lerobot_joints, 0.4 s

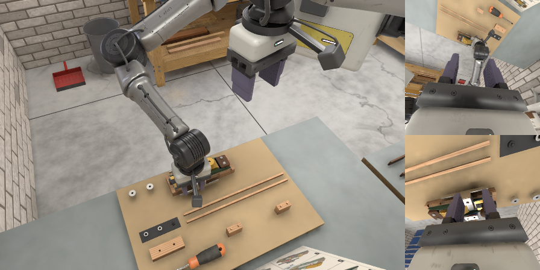R joints 64 33 -95 101 65 -77 20, 461 -126 92, -1 -1 -100, 78 -63 0, 38. L joints 118 17 -95 101 117 -89 -29, 439 -1 502, 0 0 -100, 93 -36 0, 52. Torso joints 463. Base. Camera 807 115 808, -56 -33 -76, -52 86 0
{"right_j1.pos": 64.4, "right_j2.pos": 33.1, "right_j3.pos": -94.8, "right_j4.pos": 100.7, "right_j5.pos": 65.0, "right_j6.pos": -76.7, "right_j7.pos": 20.4, "right_grip.pos": 41, "left_j1.pos": 117.9, "left_j2.pos": 17.4, "left_j3.pos": -95.3, "left_j4.pos": 101.0, "left_j5.pos": 116.6, "left_j6.pos": -88.6, "left_j7.pos": -29.2, "left_grip.pos": 55, "t1.pos": 463.1, "forward.pos": 0.0, "left.pos": 0.0, "turn_left.pos": 0.0}

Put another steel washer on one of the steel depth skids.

{"right_j1.pos": 63.9, "right_j2.pos": 26.0, "right_j3.pos": -90.3, "right_j4.pos": 75.2, "right_j5.pos": 69.9, "right_j6.pos": -73.2, "right_j7.pos": 21.3, "right_grip.pos": 31, "left_j1.pos": 117.9, "left_j2.pos": 17.5, "left_j3.pos": -95.3, "left_j4.pos": 101.0, "left_j5.pos": 116.6, "left_j6.pos": -88.5, "left_j7.pos": -29.2, "left_grip.pos": 55, "t1.pos": 463.5, "forward.pos": 0.0, "left.pos": 0.1, "turn_left.pos": 0.0}
